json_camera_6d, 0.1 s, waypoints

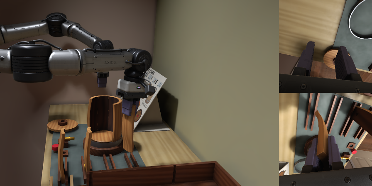R -34 61 968, -16 97 18, -73 1 -68, 13. L -184 -49 1402, -9 92 39, 22 40 -89, 40. Base. Camera 548, 6 -96 -27
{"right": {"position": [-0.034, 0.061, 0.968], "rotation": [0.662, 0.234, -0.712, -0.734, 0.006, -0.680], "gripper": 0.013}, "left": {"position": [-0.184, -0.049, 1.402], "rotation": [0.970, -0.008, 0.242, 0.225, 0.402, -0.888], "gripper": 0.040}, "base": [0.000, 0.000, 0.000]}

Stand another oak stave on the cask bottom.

{"right": {"position": [-0.077, 0.049, 1.001], "rotation": [0.975, 0.112, -0.193, -0.207, 0.128, -0.970], "gripper": 0.000}, "left": {"position": [-0.184, -0.049, 1.402], "rotation": [0.970, -0.008, 0.241, 0.224, 0.400, -0.889], "gripper": 0.040}, "base": [0.001, 0.000, 0.000]}
